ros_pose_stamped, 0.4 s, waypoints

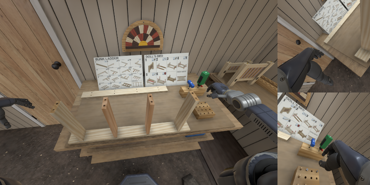R 548 -497 1013, 42 -4 -91, 88 -21 42, 8, tips 15 30 125, 15 63 125, 6 44 74, -10 40 66, -22 39 59. L 419 548 1063, 0 0 -100, -95 30 0, 94, tips 15 8 124, 21 -102 126, 4 -101 125, -12 -102 121, -28 -100 105. Base. Head -4 45. Camera 113 -6 1486, 71 -5 -71, -7 -100 0
right_pose: {position: {x: 0.5476, y: -0.4968, z: 1.0134}, orientation: {x: 0.761, y: 0.612, z: 0.157, w: 0.151}}
right_gripper: {position: 0.0081}
right_thumb: {thumb_x: 0.0149, thumb_y: 0.0303, thumb_z: 0.1246}
right_index: {index_x: 0.0153, index_y: 0.0628, index_z: 0.1250}
right_middle: {middle_x: 0.0061, middle_y: 0.0439, middle_z: 0.0741}
right_ring: {ring_x: -0.0101, ring_y: 0.0400, ring_z: 0.0664}
right_little: {little_x: -0.0215, little_y: 0.0394, little_z: 0.0593}
left_pose: {position: {x: 0.4189, y: 0.5478, z: 1.0632}, orientation: {x: 0.592, y: -0.806, z: 0.002, w: 0.000}}
left_gripper: {position: 0.0942}
left_thumb: {thumb_x: 0.0151, thumb_y: 0.0078, thumb_z: 0.1243}
left_index: {index_x: 0.0207, index_y: -0.1017, index_z: 0.1255}
left_middle: {middle_x: 0.0038, middle_y: -0.1009, middle_z: 0.1250}
left_ring: {ring_x: -0.0125, ring_y: -0.1021, ring_z: 0.1214}
left_little: {little_x: -0.0277, little_y: -0.1000, little_z: 0.1047}
base: {forward: 0.0000, left: 0.0000, turn_left: 0.000}
head: {pan: -0.070, tilt: 0.784}

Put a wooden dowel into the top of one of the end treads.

right_pose: {position: {x: 0.5506, y: -0.4422, z: 0.9559}, orientation: {x: 0.612, y: 0.779, z: 0.131, w: 0.049}}
right_gripper: {position: 0.0079}
right_thumb: {thumb_x: 0.0149, thumb_y: 0.0304, thumb_z: 0.1246}
right_index: {index_x: 0.0149, index_y: 0.0636, index_z: 0.1251}
right_middle: {middle_x: 0.0060, middle_y: 0.0437, middle_z: 0.0740}
right_ring: {ring_x: -0.0101, ring_y: 0.0400, ring_z: 0.0666}
right_little: {little_x: -0.0213, little_y: 0.0394, little_z: 0.0593}
left_pose: {position: {x: 0.4191, y: 0.5479, z: 1.0631}, orientation: {x: 0.592, y: -0.806, z: 0.002, w: 0.001}}
left_gripper: {position: 0.0944}
left_thumb: {thumb_x: 0.0150, thumb_y: 0.0082, thumb_z: 0.1244}
left_index: {index_x: 0.0207, index_y: -0.1017, index_z: 0.1256}
left_middle: {middle_x: 0.0038, middle_y: -0.1005, middle_z: 0.1252}
left_ring: {ring_x: -0.0124, ring_y: -0.1022, ring_z: 0.1212}
left_little: {little_x: -0.0281, little_y: -0.1010, little_z: 0.1046}
